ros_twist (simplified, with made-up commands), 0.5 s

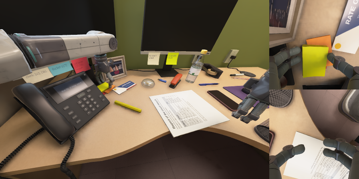R 540 -430 87, 1 0 -100, -57 82 0, 35, tips 0 -27 130, 12 25 130, -12 25 131. L 835 104 30, -1 -2 -100, -64 -77 2, 56, tips 0 37 140, 12 -37 142, -12 -37 142. Head -6 8. Camera 367 -12 340, 79 -11 -60, -9 -99 5

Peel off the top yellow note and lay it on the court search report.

right_twist: {linear: {x: -0.001, y: 0.000, z: 0.000}, angular: {x: 0.00, y: 0.00, z: 0.00}}
right_gripper: {position: 0.035}
right_thumb: {thumb_x: 0.000, thumb_y: 0.000, thumb_z: 0.000}
right_index: {index_x: 0.000, index_y: 0.000, index_z: 0.000}
right_middle: {middle_x: 0.000, middle_y: 0.000, middle_z: 0.000}
left_twist: {linear: {x: -0.001, y: 0.000, z: -0.013}, angular: {x: 0.00, y: 0.01, z: 0.00}}
left_gripper: {position: 0.038}
left_thumb: {thumb_x: 0.000, thumb_y: -0.013, thumb_z: -0.002}
left_index: {index_x: 0.000, index_y: 0.009, index_z: 0.001}
left_middle: {middle_x: 0.000, middle_y: 0.008, middle_z: -0.001}
head: {pan: 0.00, tilt: 0.00}
